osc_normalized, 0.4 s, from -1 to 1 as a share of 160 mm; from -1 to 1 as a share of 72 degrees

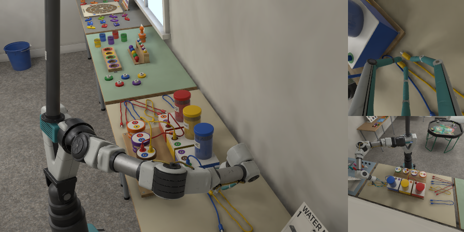R 532 -435 39, 8 43 -90, -15 -88 -44, 28, tips 0 -20 199, 18 10 199, -18 10 199. Base. Camera -390 -1326 1224, 52 66 -54, 78 -63 -3

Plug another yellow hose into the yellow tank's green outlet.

[0.011, 0.016, -0.111, 0.000, 0.000, 0.000, 0.68, 0.000, 0.000, 0.000, 0.000, 0.000, 0.000, 0.000, 0.000, 0.000, 0.000, 0.000, 0.000]
